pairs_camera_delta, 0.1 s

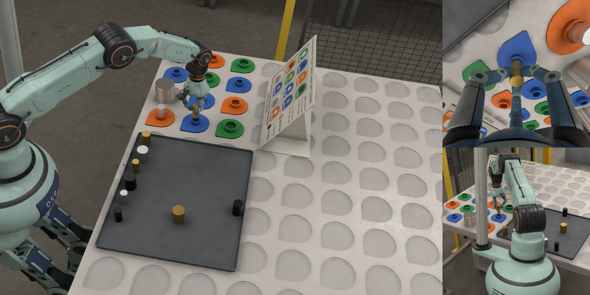R -97 -149 1759, -7 67 74, -36 -71 61, 18, tips 0 -16 145, 14 9 145, -16 9 146. Base. Camera 1292, 7 -67 -74

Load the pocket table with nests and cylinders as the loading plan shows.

position x=+2 y=-3 z=+6 rotation rx=+0.3 ry=+0.2 rz=-0.2 grip=-15 thumb thumb_x=+0 thumb_y=+23 thumb_z=-14 index index_x=-29 index_y=-16 index_z=-22 middle middle_x=+31 middle_y=-16 middle_z=-23 | base forward=+0 left=+0 turn_left=+0.0
